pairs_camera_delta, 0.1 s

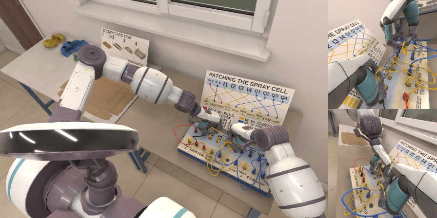R 310 166 1012, -11 67 74, -20 -74 64, 0, tips 24 46 134, 28 65 136, 9 56 79. L 241 126 1141, 12 77 62, -98 21 -7, 0, tips 24 -46 134, 28 -66 136, 9 -55 79. Base. Camera 1084, -14 -61 -78

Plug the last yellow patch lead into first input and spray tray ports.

R: position x=+1 y=+0 z=+0 rotation rx=+0.0 ry=+0.1 rz=+0.1 thumb thumb_x=+0 thumb_y=+5 thumb_z=-3 index index_x=+1 index_y=-6 index_z=-4 middle middle_x=+0 middle_y=+0 middle_z=+0 | L: position x=+0 y=+2 z=+2 rotation rx=-0.1 ry=-0.1 rz=+0.0 thumb thumb_x=+0 thumb_y=-5 thumb_z=-2 index index_x=+1 index_y=+5 index_z=-2 middle middle_x=+0 middle_y=+0 middle_z=+0 | base forward=+0 left=+0 turn_left=+0.0
